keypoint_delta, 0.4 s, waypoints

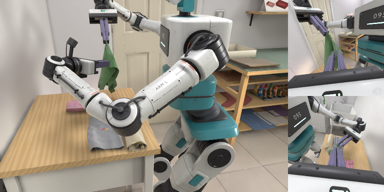R -167 159 946, 17 64 -75, -98 0 -22, 2. L -165 243 874, 47 18 86, 88 0 -48, 11. Base. Camera 1270, 0 41 91, 100 0 0

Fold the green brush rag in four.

R500500500496500499505500501 L524500490467499520472500509 B500500500
